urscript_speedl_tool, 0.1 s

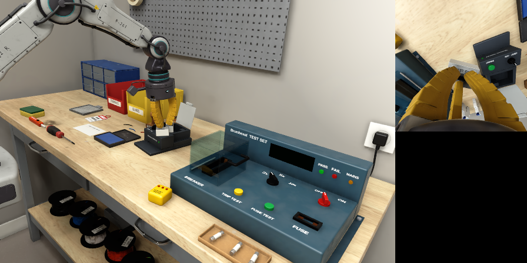R -92 329 897, 10 99 6, -56 1 83, 11. Camera 463, 2 36 93, 100 -5 0

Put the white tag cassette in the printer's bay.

speedl(in_tool([-0.174, 0.167, 0.019, 0.02, -0.10, -1.04]), a=5)
rq_move(233)
